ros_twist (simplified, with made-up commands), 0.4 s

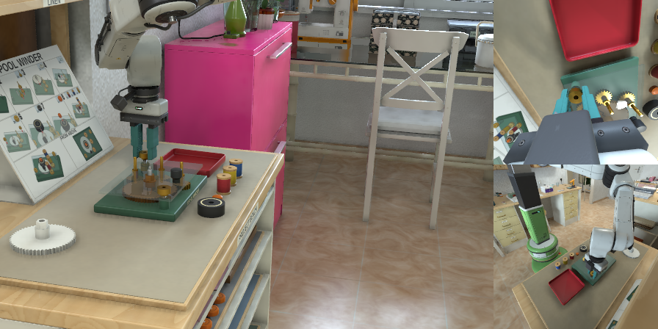R 803 -118 78, 0 0 -100, -99 10 0, 25. Base. Camera 281 1294 554, 19 -93 -32, -98 -21 3

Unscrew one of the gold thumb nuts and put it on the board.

twist: {linear: {x: 0.000, y: 0.000, z: 0.000}, angular: {x: 0.00, y: 0.00, z: 2.00}}
gripper: {position: 0.000}
cmd_vel: {linear: {x: 0.000, y: 0.000}, angular: {z: 0.000}}
